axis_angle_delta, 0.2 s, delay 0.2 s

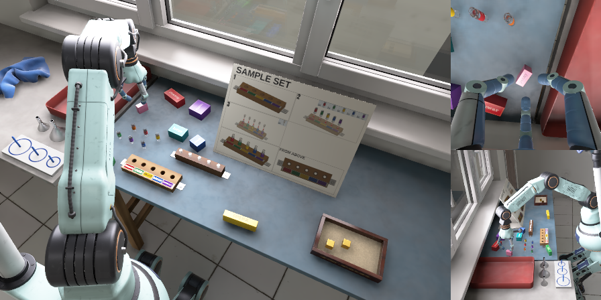R 519 308 69, -1 -1 -100, 40 92 -1, 47, tips 0 -31 146, 28 16 147, -28 16 147. Base. Camera -130 -317 830, 57 24 -78, 41 -91 2

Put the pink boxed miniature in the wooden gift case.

position: 0.1 0.1 -1.7; rotation: 0.00 -0.01 -1.00 1.0; thumb: 0.0 0.0 0.0; index: 0.0 0.0 0.0; middle: 0.0 0.0 0.0
